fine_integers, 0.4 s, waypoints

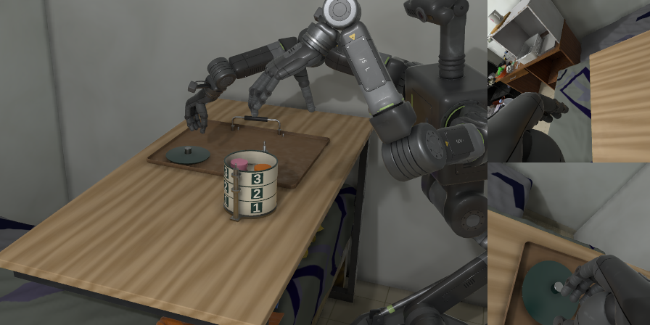R 694 -350 129, -2 3 -100, 65 -76 -4, 26, tips 15 26 125, 21 67 125, 4 67 125, -12 68 122, -27 70 109. L 525 318 424, 0 0 -100, -100 0 0, 96, tips 15 12 123, 21 -106 124, 4 -106 125, -13 -107 122, -28 -104 102. Base. Camera 709 1498 832, -8 -91 -41, -100 9 1
69356,-34983,12855,-29111,-10767,182,2618,1477,2604,12451,2138,6723,12543,400,6720,12513,-1240,6781,12153,-2736,6965,10913,52470,31824,42378,22190,-22235,33,9600,1504,1201,12308,2109,-10566,12424,399,-10619,12530,-1253,-10691,12154,-2813,-10437,10222,0,0,0

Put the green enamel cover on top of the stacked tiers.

72892,-40892,7295,-29245,-12998,-406,2583,1477,2586,12477,2141,6727,12542,402,6760,12558,-1240,6747,12110,-2741,6979,10915,52484,31798,42380,22185,-22232,33,9600,1504,1201,12308,2109,-10566,12424,399,-10619,12530,-1253,-10691,12154,-2813,-10437,10222,-5,20,-1
